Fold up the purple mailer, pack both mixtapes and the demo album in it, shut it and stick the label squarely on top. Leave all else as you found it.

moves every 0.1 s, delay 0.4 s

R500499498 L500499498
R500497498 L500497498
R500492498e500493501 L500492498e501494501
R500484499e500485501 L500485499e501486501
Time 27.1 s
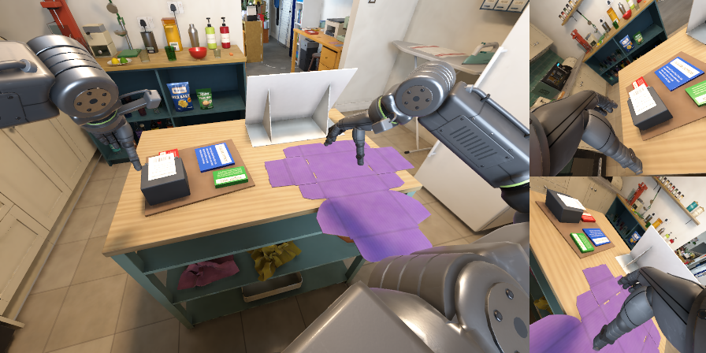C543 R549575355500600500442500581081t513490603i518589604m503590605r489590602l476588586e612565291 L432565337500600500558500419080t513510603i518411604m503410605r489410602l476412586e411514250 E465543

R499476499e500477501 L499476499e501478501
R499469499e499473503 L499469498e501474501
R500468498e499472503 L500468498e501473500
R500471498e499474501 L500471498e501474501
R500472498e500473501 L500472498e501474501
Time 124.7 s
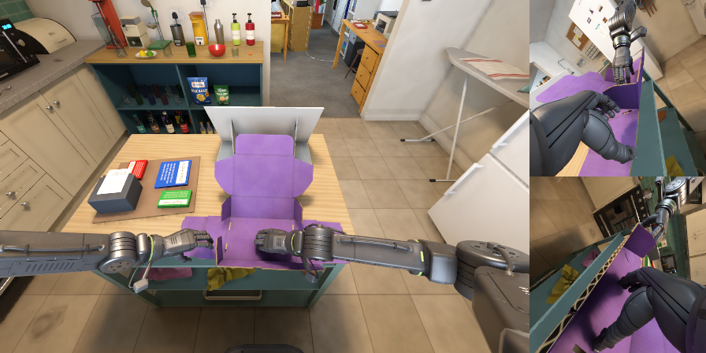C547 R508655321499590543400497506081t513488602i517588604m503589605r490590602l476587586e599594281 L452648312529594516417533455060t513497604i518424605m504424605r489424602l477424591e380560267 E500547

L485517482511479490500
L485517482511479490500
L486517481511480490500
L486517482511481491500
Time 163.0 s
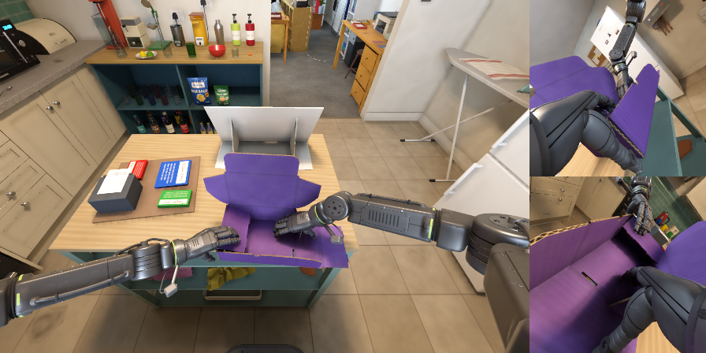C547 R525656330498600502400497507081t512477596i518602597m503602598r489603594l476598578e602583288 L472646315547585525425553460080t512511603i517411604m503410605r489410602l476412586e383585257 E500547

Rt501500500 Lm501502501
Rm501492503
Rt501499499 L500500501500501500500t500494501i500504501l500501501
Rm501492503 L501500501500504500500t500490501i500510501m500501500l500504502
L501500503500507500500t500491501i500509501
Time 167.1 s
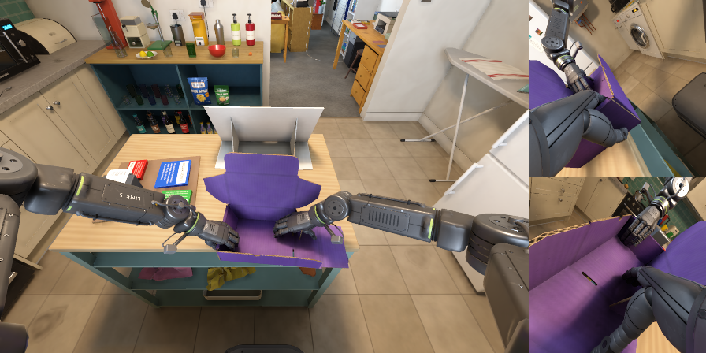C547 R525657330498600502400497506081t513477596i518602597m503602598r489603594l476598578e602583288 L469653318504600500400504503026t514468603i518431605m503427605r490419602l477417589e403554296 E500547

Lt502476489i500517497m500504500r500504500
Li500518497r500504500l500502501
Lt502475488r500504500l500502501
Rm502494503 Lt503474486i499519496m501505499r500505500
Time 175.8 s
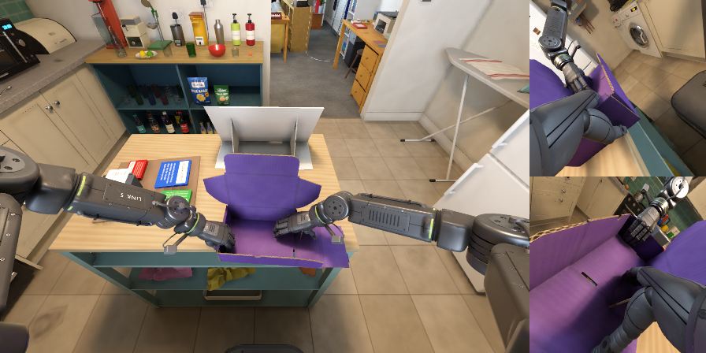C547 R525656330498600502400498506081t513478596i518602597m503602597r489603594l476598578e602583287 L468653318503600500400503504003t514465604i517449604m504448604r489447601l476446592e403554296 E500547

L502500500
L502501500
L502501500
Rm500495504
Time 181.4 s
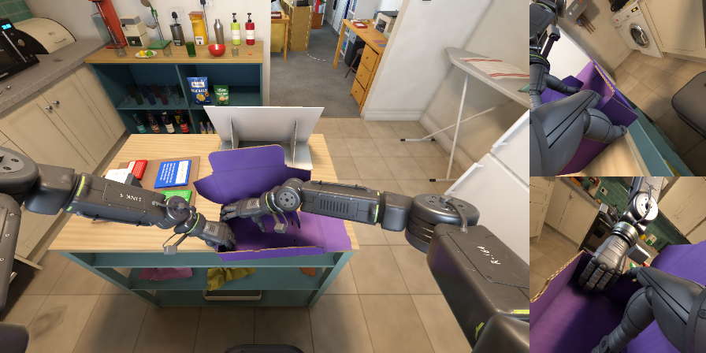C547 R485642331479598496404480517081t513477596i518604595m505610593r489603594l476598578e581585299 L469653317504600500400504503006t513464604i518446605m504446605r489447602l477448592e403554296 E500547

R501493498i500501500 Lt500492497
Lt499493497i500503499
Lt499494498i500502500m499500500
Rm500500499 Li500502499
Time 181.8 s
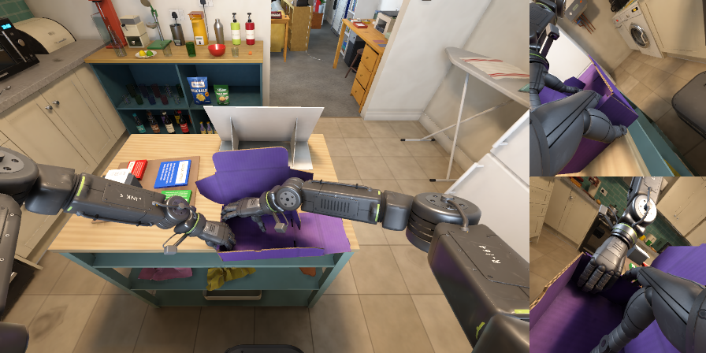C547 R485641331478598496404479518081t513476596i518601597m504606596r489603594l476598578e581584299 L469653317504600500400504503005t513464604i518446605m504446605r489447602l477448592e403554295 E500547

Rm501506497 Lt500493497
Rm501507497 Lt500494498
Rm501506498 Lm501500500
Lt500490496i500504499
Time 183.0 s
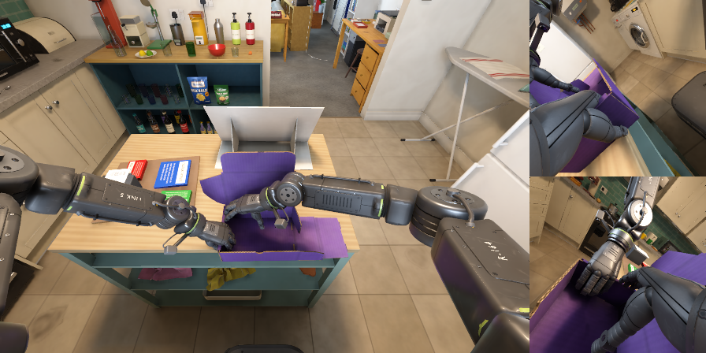C547 R486636331480598495403482519081t513486602i517591604m503591604r490593600l477587586e582581300 L469653317504600500400504504008t513466605i518445605m503445605r489447602l477448592e403554295 E500547

R554491493488520510500i500502499m500497500r500495500l499500500e547494464 L500493499t499521500i500484500m500484500r500488500l500486500
R554492493488520510500t500504500i500500499m500497500 L500478499t499522499i500482500m500482500r500486500l500485500
R553492492488520510500t500503500 L500463499t500521499i500484500m501482500r500482500l501485498e495472495
R550493492488520509500t500501500i501500500 L500450500t500520499i500486499m501483500r500481500l500486496e489466489
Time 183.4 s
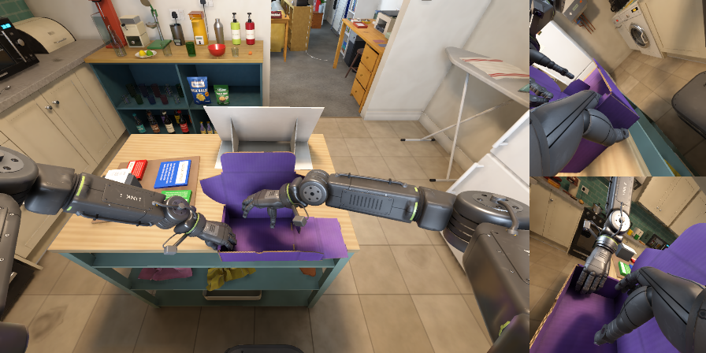C547 R496630329474596491408478533071t513494604i517576607m503579605r490581602l478577591e594578295 L469653317504600500400504503015t513470605i518442605m503442605r489443602l477444592e403554295 E500547

R546496492488519509500t500513500i500494501m500496500 L500449499t500516499l500489495e487469486
R540500492488519509500t500501499i500500501m500499500 L500462499i500494499r500492499e490480489
R534503492488519509500t500507500i500495500m500498500 L500478499r500496500l500494497e492491492
R531505492488520509500t499495499i500503499m500502500 L501491500r500497500e498500498
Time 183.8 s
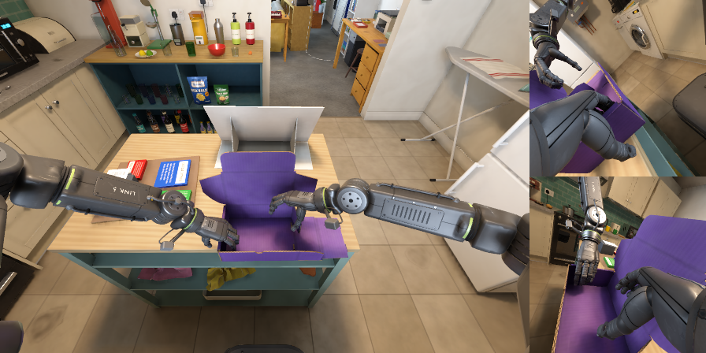C547 R513626328460591486421474556062t513501605i517575605m503576605r490577602l477575592e610575282 L469647317504600500400504503060t512494605i518421606m503421605r489426603l477425592e402549294 E500547

R530506492488520509500 L506496503499498500500e502502502
R530506491488520509500 L518498510500493501500e513500511
R530506491489520509500t500498500 L532498518500488502500e530493522
R529507491489520509500 L544497525500483503500e547485530
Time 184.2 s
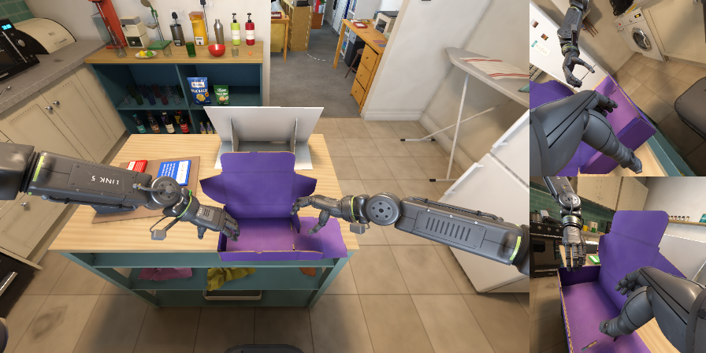C547 R528626325446583484441476577053t513507605i518572606m503574605r490576602l477576592e619573270 L469634318504600500400504503080t512510603i518411604m504410605r489411602l477414587e398541291 E500547

R524511492489520509500 L546496527500483502500e554482530
R512520493488520509500 L536497520500487502500e545484522
R498530495488519509500 L521500512501492501500
R487536496490517508500 L509507504501496500500
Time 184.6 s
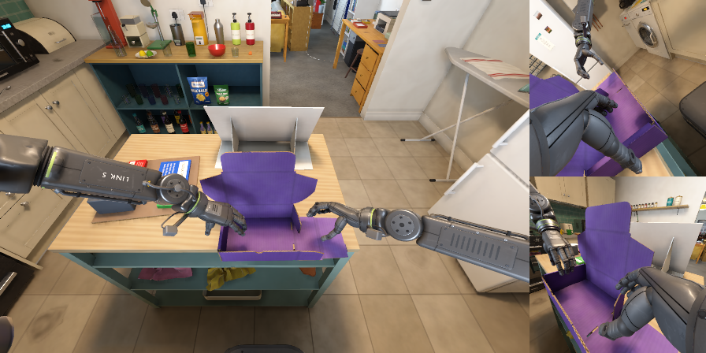C547 R537627323436576487460482590060t512503604i518576605m503576605r490576602l477576591e624571260 L473633320503600499400503497080t512510603i518411604m504410605r489410602l477412586e402541293 E500547

R484535497492515506500 L502519502
R488525498494510504500 L501537500
R493514498 L502550499
L503553498
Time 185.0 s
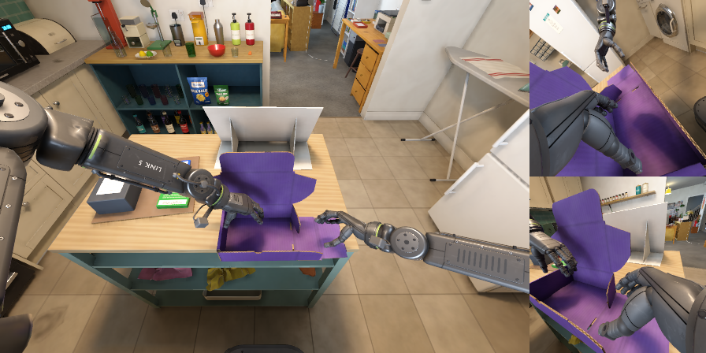C547 R541635321424565494486493599060t512503604i518576605m503576605r490576602l477576591e625569258 L486633328500600499402500481080t512510603i518411604m504410605r489410602l477412586e416535302 E500547

L502546498
L501532498
L499520499
hold
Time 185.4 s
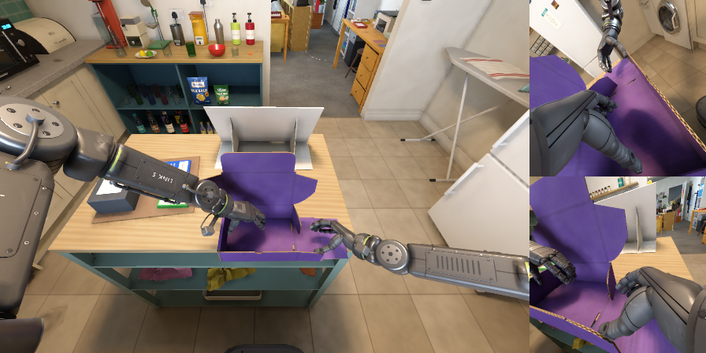C547 R538643321421561498497500600060t512503604i518576605m503576605r490576602l477576591e622573263 L487645328500600499402500480080t512510603i518411604m504410605r489410602l477412586e419543304 E500547

L499506499
hold
Lt501501500m499501502
hold
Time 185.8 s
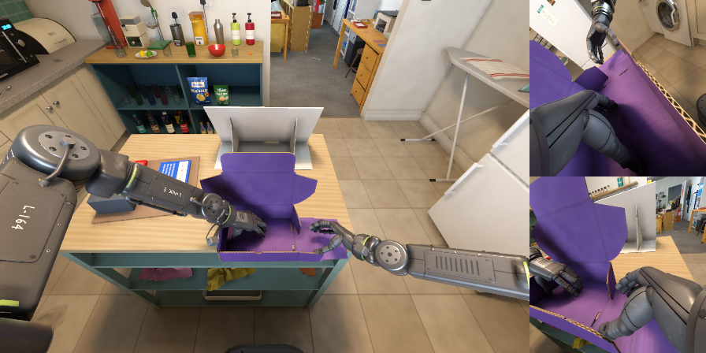C547 R537643321421561498497500600060t512503604i518576605m503576605r490576602l477576591e622573264 L488655329501600500402501480080t512510603i518411604m504410604r489410602l477412586e421555306 E500547

hold
hold
hold
Lm499500502
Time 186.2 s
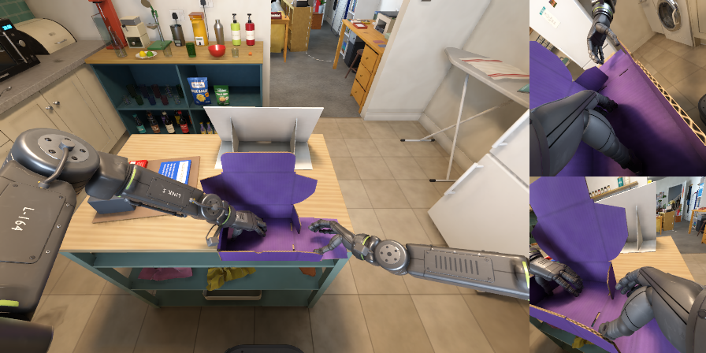C547 R537643321421561498497500600060t512503604i518576605m503576605r490576602l477576591e622573265 L488655329502600501402502480080t512511603i518411604m504410604r489410602l477412586e420556306 E500547

R499500501
Lt501500500m498500502
hold
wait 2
Re500503498
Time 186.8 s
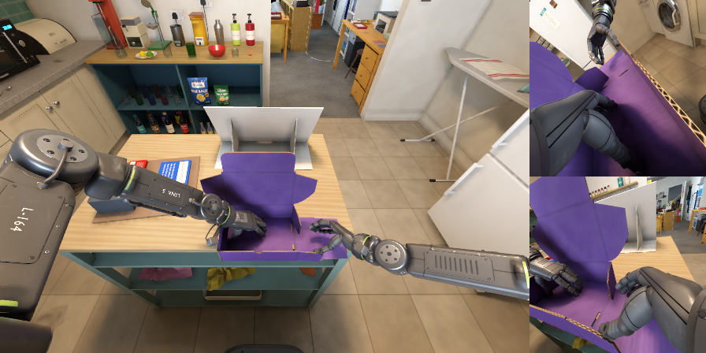C547 R537643321421561498497500600060t512503604i518576605m503576605r490576602l477576591e622573265 L488655329502600501402502480080t513511603i518411604m504411605r489410602l477412586e420556305 E500547

Re501508492
Re501513487
Re501514485
Re500513487 Lt501499500
Re500512487
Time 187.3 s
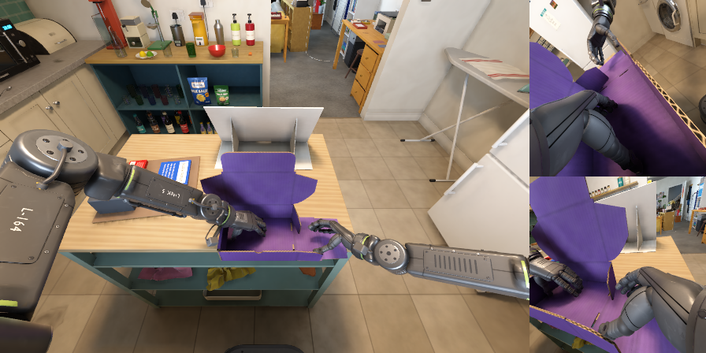C547 R537643322421561498497500600060t512503604i518576605m503576605r490576602l477576591e622574265 L488655329503600501402503480080t513511603i518411604m504410605r489410602l477412586e419556305 E500547

Re500511489
hold
Lm498500501
hold
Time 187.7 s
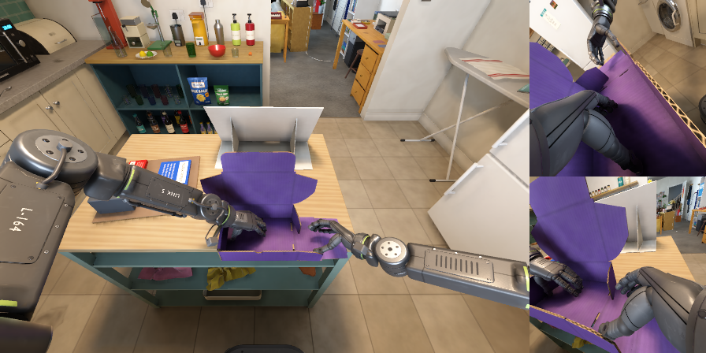C547 R537643322421561498497500600060t512503604i518576605m503576605r490576602l477576591e622577261 L488655329503600501402503480080t513511603i518411604m504410605r489410602l477412586e419556305 E500547

Lt501499500
Lt501498500
hold
Lt501498501
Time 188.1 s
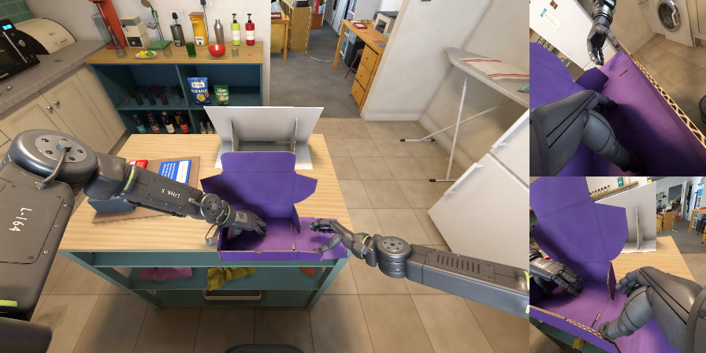C547 R537642322421561498497500600060t512503604i518576605m503576605r490576602l477576591e622580258 L488654329503600501402503480080t513511603i518411604m503410605r489410602l477412586e419556305 E500547

Lt501497501
Lt501496501
hold
hold
Lt501498500m498500502
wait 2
Lt500499500
Lt500498501m498500501
hold
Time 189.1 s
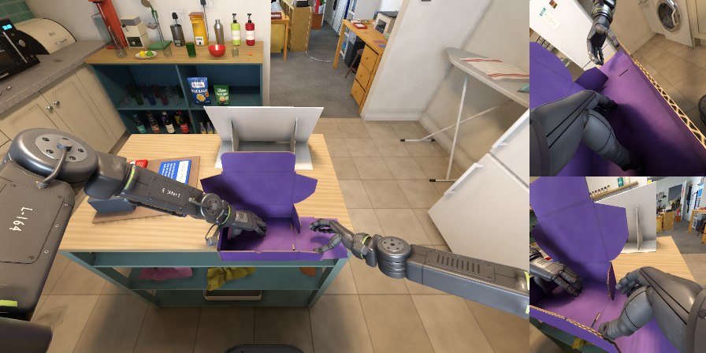C547 R537642322421561498497500600060t512503604i518576605m503576605r490576602l477576591e622580258 L488654329502600501402502480080t514508603i518411604m503410605r489410602l477412586e420556306 E500547

hold
Lt499499500
hold
Lm498499500
hold
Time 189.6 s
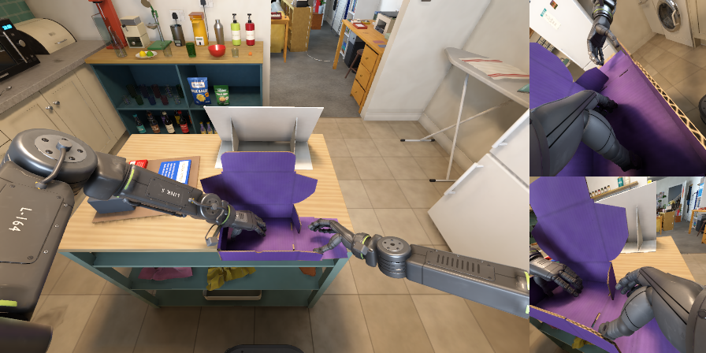C547 R537642322421561498497500600060t512503604i518576605m503576605r490576602l477576591e622580258 L488654329503600501402503480080t514507603i518411604m503410606r489410602l477412586e419556306 E500547

hold
hold
Lm499499501
hold
hold
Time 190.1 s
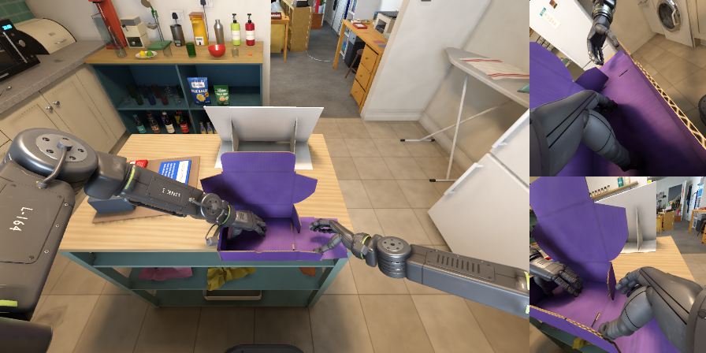C547 R537642322421561498497500600060t512503604i518576605m503576605r490576602l477576591e622580258 L488654329502600501402502480080t513507603i518411604m503410605r489410602l477412586e420556306 E500547

hold
hold
hold
Lt499498500
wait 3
R496500506500501500500
R490501511
R478501517500502500500 Lt498498501
R468501518500502500500e483503535
R459501514500505499500e479503540
R456500508500507499500e476503540
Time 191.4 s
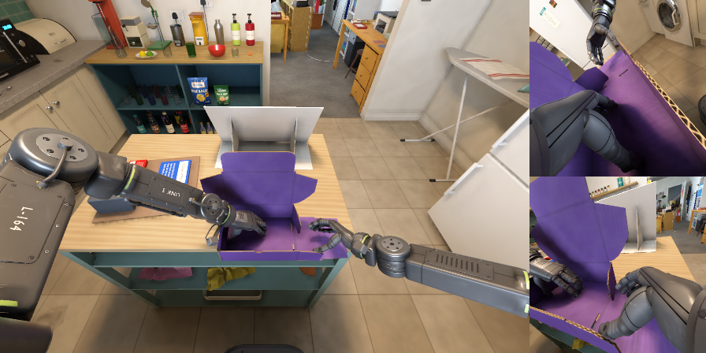C547 R537642323421561499498499600060t512503604i518576605m503576605r490576602l477576591e622580258 L488654329502600501402502480080t513507603i518411604m503410605r489410602l477412586e420556306 E500547

R455500508500510499500e473508537 Lt498499500
R459500513500511500500e471512533
R467501516500511500500 Lm498500502
R477501515500509500500i501500501
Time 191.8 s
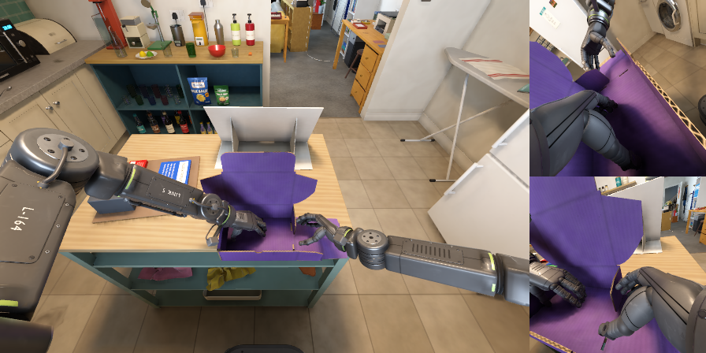C547 R526643328421561501501500600060t512503604i517576605m503576605r490576602l477576591e617582268 L488655329502600500402502480080t513507603i518411604m503410605r489410602l477412586e420556306 E500547

R488501510
R497500505
R511500499500498500500
R525499495500495500500i499500499 Lt499499500m499500501
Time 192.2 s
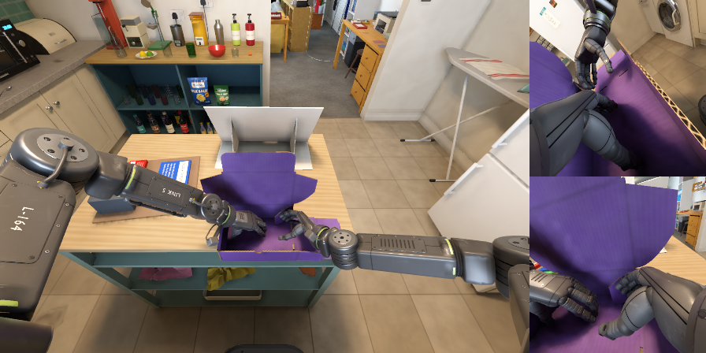C547 R513643332422561511513500599060t512503604i517575605m503576605r490576602l477576591e608585279 L488655329502600501402502480080t513507603i518411604m503410605r489410602l477412586e420556306 E500547

R542499491500493500500
R553499488501491499500
R558500484501490498500 Lm499500500
R557500481503489495500
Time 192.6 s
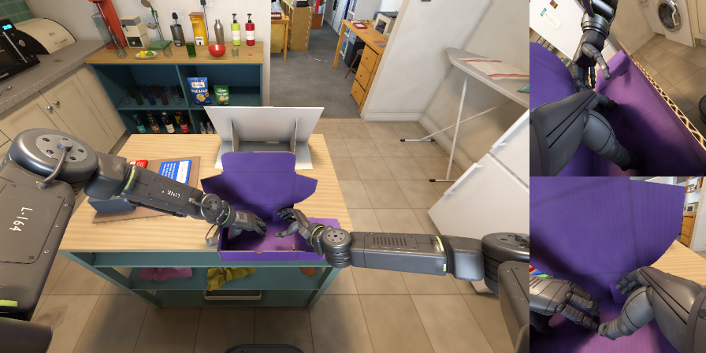C547 R513643334422561512516500599059t512503604i518575606m503575605r490576602l477576591e606586281 L488654329503600501402503480080t513507603i518411604m503410606r489410602l477412586e420556306 E500547

R551501477505489490500
R544501473508490485500 Lt500498500
R539501471509490481500
R536501470510491480500 Lt500498500
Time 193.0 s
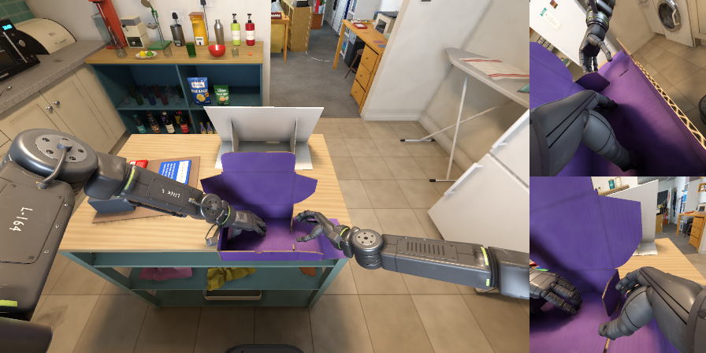C547 R530643329422563505506498600060t512503604i517576605m503576605r490576602l477576591e616581271 L488655329502600501402502480080t513507603i518411604m503410605r489410602l477412586e419556305 E500547

R533502470511491480500 Lt500499500
R528503469512492480500
R516504467513492480500 Lm498500502
R505504467514493481500
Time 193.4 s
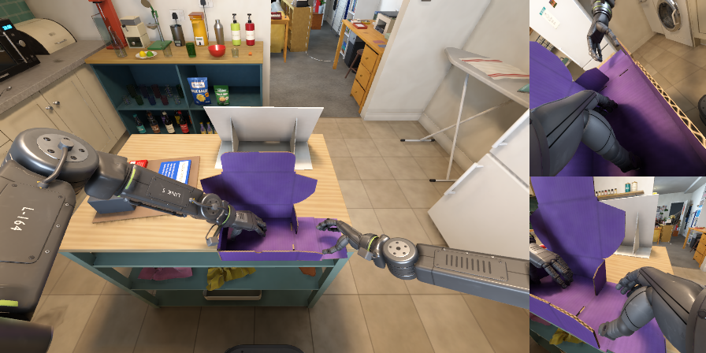C547 R544644322431573503495491599060t512503604i517576605m503576605r490576602l477576591e624573260 L488655329502600500402502480080t513508603i518411604m503410605r489410602l477412586e420556306 E500547

R496505466514494481500
R493506466515495482500
R492506466515495482500
R490506466515494482500
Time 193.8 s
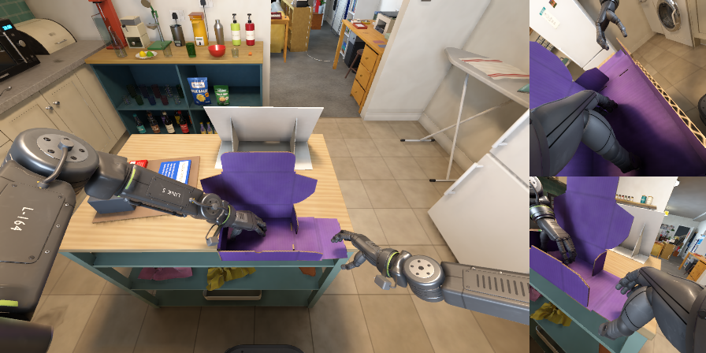C547 R554645312449586509482480596060t512503604i517576605m503576605r490576602l477576591e628566252 L488655329502600501402502480080t513508603i518411604m504410605r489410602l477412586e420556306 E500547

R484505470513495483500
R476505477511495486500
R465503492507496491500
R460502507504494495500
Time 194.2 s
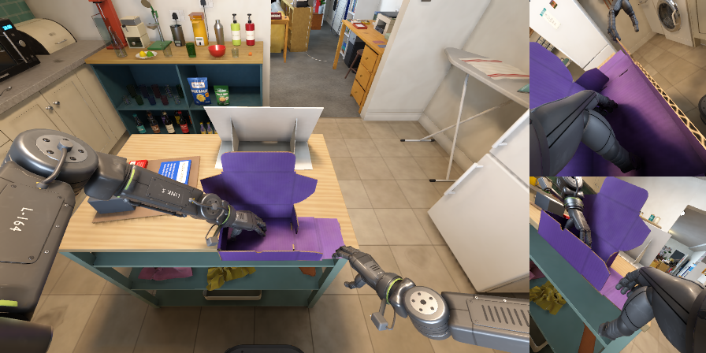C547 R553647300470592523469467589060t512503604i517576605m503576605r490576602l477576591e628567249 L488655329502600501402503480080t513507603i518411604m503410605r489410602l477412586e419556306 E500547

R468500523501490498500 Lm499500501
R482498534500484500500
R493498538500480500500
R497497537500477501500
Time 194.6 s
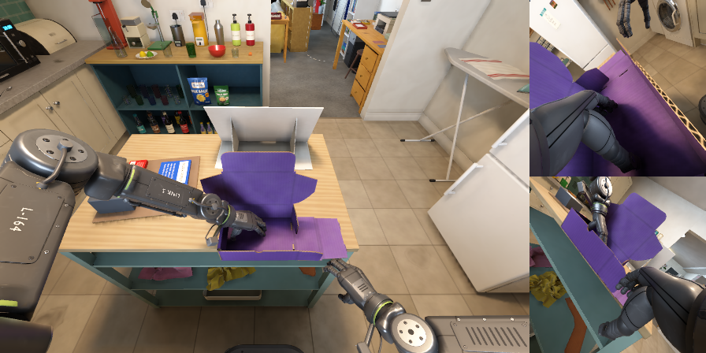C547 R545649294482593534459462583060t512503604i517576605m503576605r490576602l477576591e626574252 L488655329502600501402503480080t513507603i518411604m503410605r489410602l477412586e419556306 E500547

R496498533500476500500
R492498529500475500500
R487498526499476499500
R481497521497477497500
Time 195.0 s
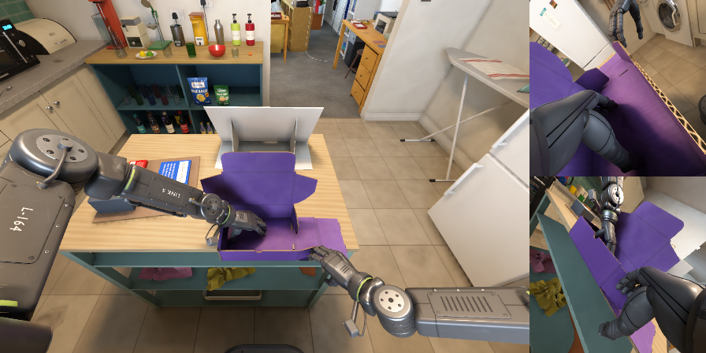C547 R539649304478593531445462574060t512503604i517576605m503575605r490576602l477576591e623576260 L488655329502600501402502480080t513507603i518411604m503410605r489410602l477412586e420556306 E500547

R473495515494479493500m500502500
R467494508493481489500
R466494499492484486500i501503500e451444577 Lt501499501
R471495492493487484500i501503500e446444568
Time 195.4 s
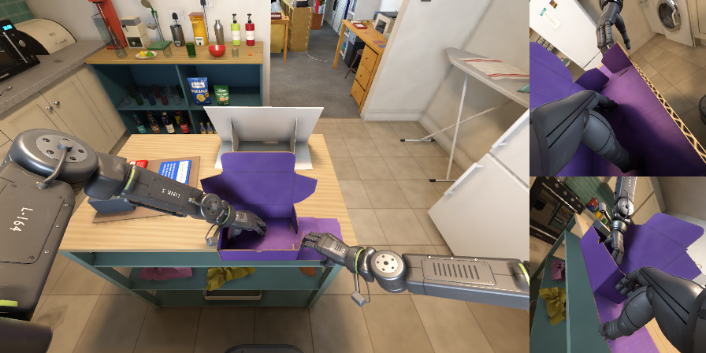C547 R535648313470593523426463556059t512503604i517574605m503575605r490576602l477576591e622573265 L488655329502600501402502480080t513507603i518411604m503410605r489410602l477412586e419556306 E500547

R482497491495492487500i501503500m500499500e454456549
R491498493497496491500i501502500 Lt500499500
R501499496499499496500
R510500499501501500500i501501501
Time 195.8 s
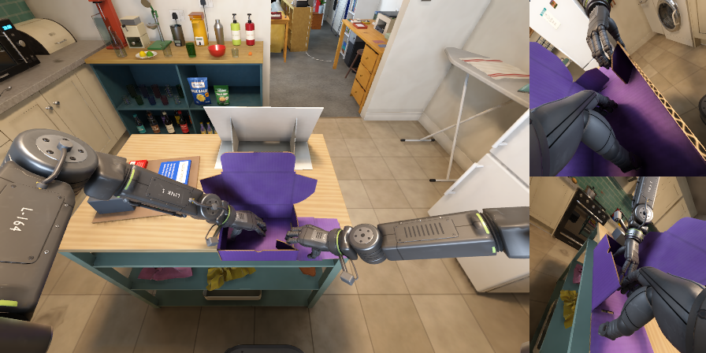C547 R525646314477597510412475540060t512503604i517575605m504576605r490576602l477576591e612564284 L488655329502600501402502480080t513507603i518411604m504411605r489410602l477412586e419556305 E500547

R526502502502504505500i501500501
R540503504504506509500 Lm498500501
R546504504505508511500i500498500
R544505503505508510500i500498500
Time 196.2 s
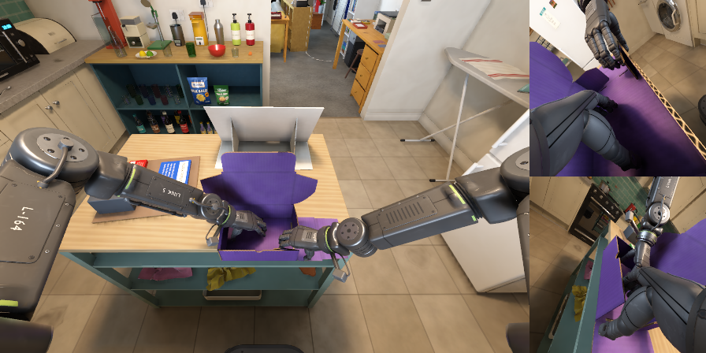C547 R522646312486599506408485537061t512503604i518577605m504575605r490576602l477576591e601552296 L488655329502600501402502480080t513507603i518411604m504410605r489410602l477412586e420555305 E500547

R539505502505508508500
R531506500505508507500
R524507496506509506500
R517509493506510506500
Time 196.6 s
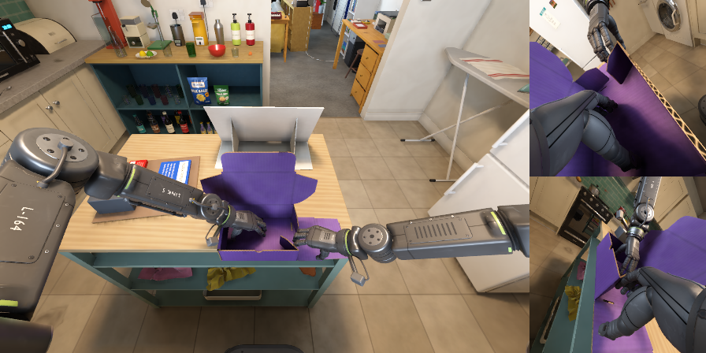C547 R533646314477597511413474542060t512503604i518577606m504575605r490576602l477576591e614559283 L488655329502600501402502480080t513507603i518411604m503410605r489410602l477412586e420556305 E500547

R514509491506511506500i499500499 Lm498500500
R511510490507511506500
R509511490507512506500
R510511489507513505500
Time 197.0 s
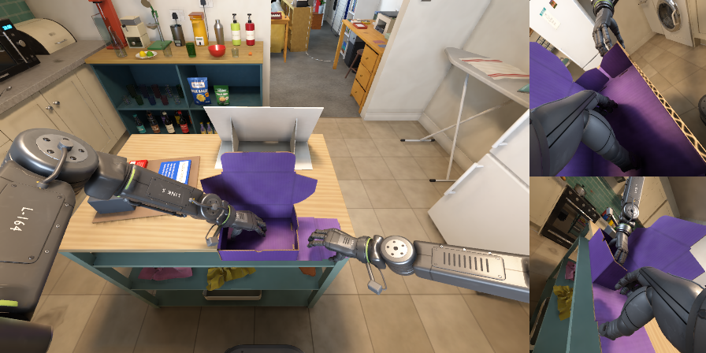C547 R543648314470594519419465548060t512503604i518576606m504575605r490576602l477576591e623572262 L488655329502600501402502480080t513507603i518411604m503410605r489410602l477412586e420556306 E500547

R509509491505511504500 Lm498500501
R507506494504507502500
R503503498502504501500 Lm499500502
Lt501499500
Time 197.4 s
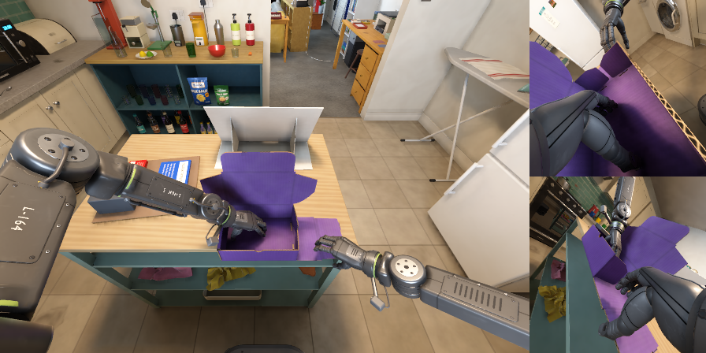C547 R546651311467590528427457553060t512503604i517576605m504575605r490576602l477576591e624584244 L488655329502600500402502480080t513507603i518411604m503411604r489410602l477412586e420556306 E500547

R499500500
hold
hold
hold
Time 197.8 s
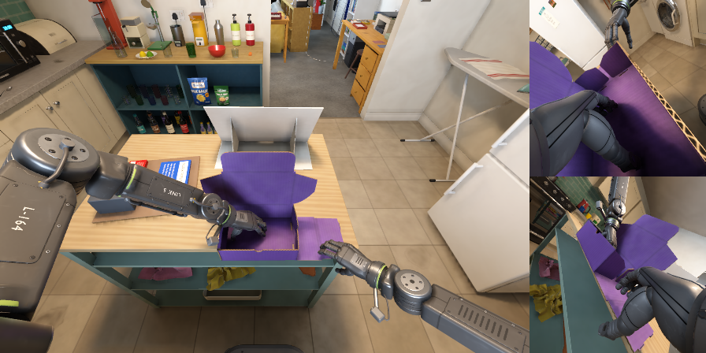C547 R549653310467588535434452557060t512503604i517576605m504575605r490576602l477576591e620591232 L488655329502600500402502480080t513507603i518411604m503410604r489410602l477412586e420556306 E500547

hold
hold
R500500500
hold
hold
hold
hold
Lm498500502
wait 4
Lm498500501
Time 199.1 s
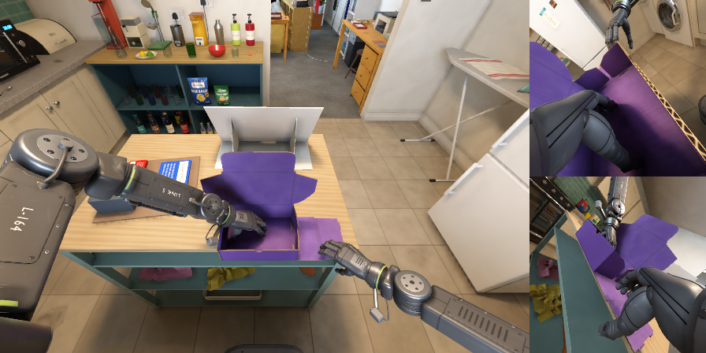C547 R549653309467587535434452558060t512503604i517576605m504575605r490576602l477576591e620592231 L488655329502600501402502480080t513507603i518411604m503410605r489410602l477412586e420556306 E500547

hold
hold
Lm498500500
hold
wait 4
